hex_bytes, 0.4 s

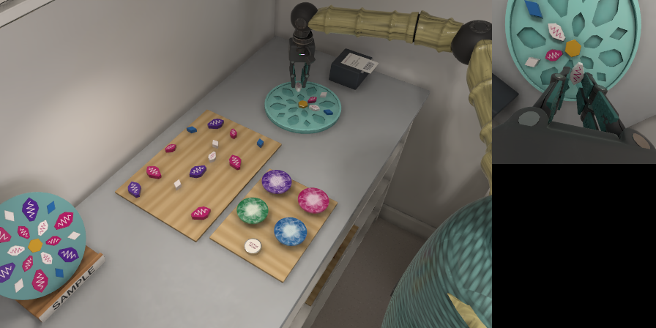R 180 940 1254, 0 100 -1, -100 0 0, 22. Base. Camera 1823, 0 74 68, 100 0 0

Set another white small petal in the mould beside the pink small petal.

79D78195B7F67FE728FF0800800800
